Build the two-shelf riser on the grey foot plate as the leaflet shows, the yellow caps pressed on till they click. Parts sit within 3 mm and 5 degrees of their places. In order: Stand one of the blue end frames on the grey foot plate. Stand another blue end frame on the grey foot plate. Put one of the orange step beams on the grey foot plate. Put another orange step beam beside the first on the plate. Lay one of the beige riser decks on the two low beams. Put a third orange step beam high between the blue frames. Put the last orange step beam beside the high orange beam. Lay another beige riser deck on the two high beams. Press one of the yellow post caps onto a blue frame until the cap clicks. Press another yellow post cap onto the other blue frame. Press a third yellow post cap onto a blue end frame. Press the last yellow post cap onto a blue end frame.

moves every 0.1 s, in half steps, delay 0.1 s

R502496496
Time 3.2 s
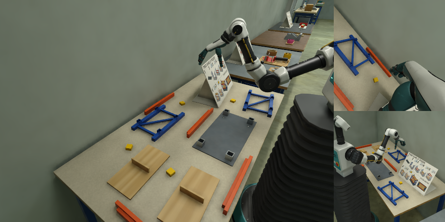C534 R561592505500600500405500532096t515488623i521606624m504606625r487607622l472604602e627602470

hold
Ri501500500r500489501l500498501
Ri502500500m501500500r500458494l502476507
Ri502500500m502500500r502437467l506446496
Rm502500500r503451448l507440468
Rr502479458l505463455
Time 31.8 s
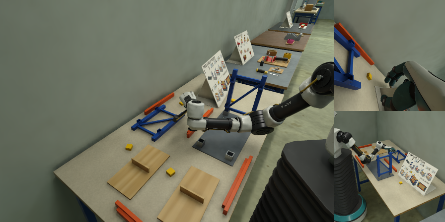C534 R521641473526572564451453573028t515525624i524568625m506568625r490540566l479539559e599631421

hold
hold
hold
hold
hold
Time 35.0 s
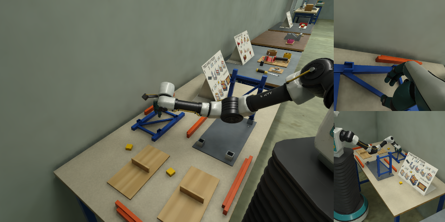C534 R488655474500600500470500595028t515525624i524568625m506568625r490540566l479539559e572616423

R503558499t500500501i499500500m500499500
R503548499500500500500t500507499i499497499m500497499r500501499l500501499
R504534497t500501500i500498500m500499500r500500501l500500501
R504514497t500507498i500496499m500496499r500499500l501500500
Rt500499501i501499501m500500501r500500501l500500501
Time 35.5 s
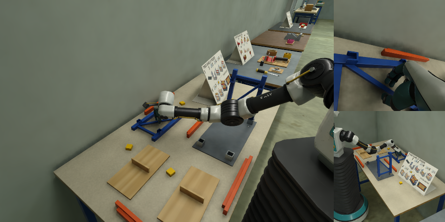C534 R488668474500600500470500595019t515530624i523565625m506565625r490540566l479539559e571618420

Rt500506499i500498500m500497499r500500499l500500499
R503496499t500500501i500498501m500497501r500500501l500500501
Rt500502500i500496500m500496500
Rt500501501i500496500m500496501
Rt500503501i500495500m500495500
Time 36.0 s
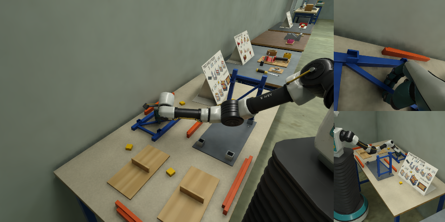C534 R488668474500600500470500595012t515534624i523561625m506560625r490540567l479539560e571618420

Rt500503500i500495500m500498500r500500499l500500499
Rt500502499i500499499m500498499
Rt501512496i499495498m499494497r500500498l500500498
R502496496t502521492i498491496m499489495r500500497l501500497
Rt503526489i498487495m499487493r500500497
Rr500500497l501501497
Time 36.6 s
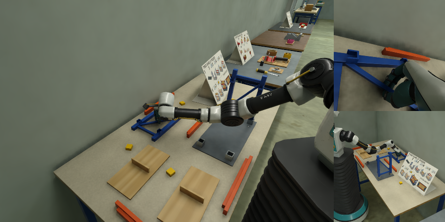C534 R488668474500600500470500595007t515536624i523558625m506558625r490540564l479539557e571618420

R503490499m499487493r500500497
R501480498m499487494r500500497l500500498
R501466498r500500497l500500498
R503448499
R505434498r500501497l500501498
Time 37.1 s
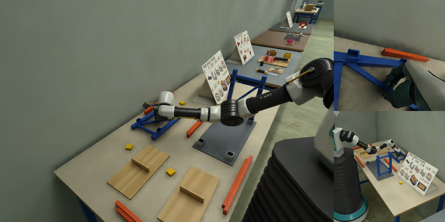C534 R488665474500600500470500595006t515537624i524558625m506558626r490540559l479540554e572617421

R503436499
R503448499
R503468499m499486493r499501499l500501499
hold
hold
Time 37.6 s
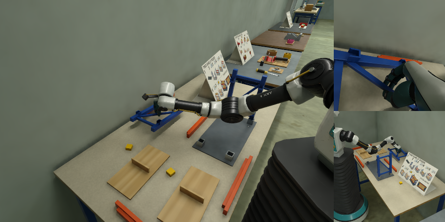C534 R488654474500600500470500595006t515537624i524558625m506558626r490541557l478541552e572616423

Ri497487495r500502499
hold
R500486482497496501500
R492478456491490505500
R484466426485482508500
